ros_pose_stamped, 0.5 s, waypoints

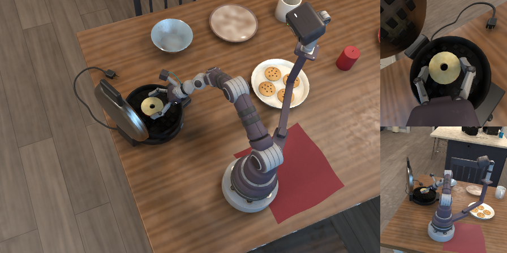R 376 -98 87, 66 38 -65, 50 -87 0, 68. Camera 88 448 1186, 12 -43 -90, -92 -39 6
pose: {position: {x: 0.3764, y: -0.0977, z: 0.0866}, orientation: {x: -0.878, y: -0.232, z: -0.405, w: 0.108}}
gripper: {position: 0.0682}

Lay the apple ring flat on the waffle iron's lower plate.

pose: {position: {x: 0.3783, y: -0.0972, z: 0.0563}, orientation: {x: -0.878, y: -0.232, z: -0.405, w: 0.108}}
gripper: {position: 0.0813}
